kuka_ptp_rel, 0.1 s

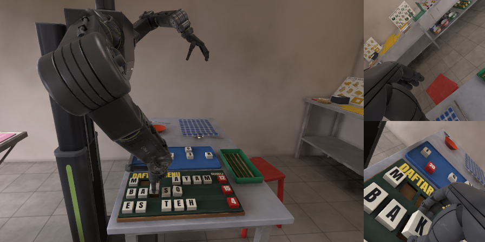R joints 47 75 -111 117 94 -18 -73, 219 -237 54, -1 0 -100, 0 100 0, 31, tips 13 15 104, 20 59 105, 5 58 106, -8 36 47, -18 35 43. L joints 147 60 -127 134 83 -69 73, 429 201 470, 0 0 -100, -100 0 0, 81, tips 13 10 103, 18 -89 104, 3 -90 105, -11 -90 102, -24 -88 86. Torso joints 831. Base. Camera 241 -796 482, 11 94 -32, 99 -11 3

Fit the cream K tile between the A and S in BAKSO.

R: PTP_REL {A1 -0.52, A2 -0.56, A3 -0.01, A4 -0.64, A5 0.20, A6 0.49, A7 -0.38}
R: GRIP(16.4)
L: PTP_REL {A1 0.04, A2 0.02, A3 0.01, A4 0.05, A5 0.01, A6 -0.03, A7 0.03}
